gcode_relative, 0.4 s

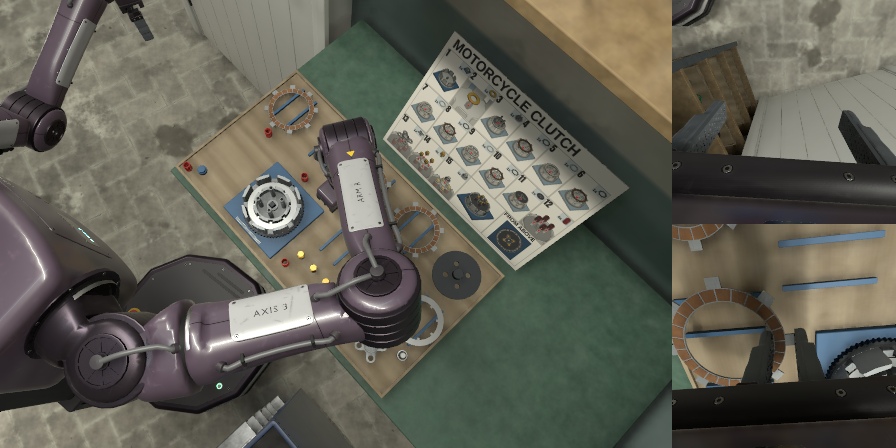R 491 -242 75, 1 0 -100, -98 18 -1, 20. L 545 370 127, 0 1 -100, 50 87 0, 110. Base. Camera 221 -412 1056, 21 15 -97, 60 -80 1

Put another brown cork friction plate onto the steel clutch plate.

T1 G91 G1 X-61.6 Y53.9 Z34.0 A0.0 B0.0 C0.0 S0.1
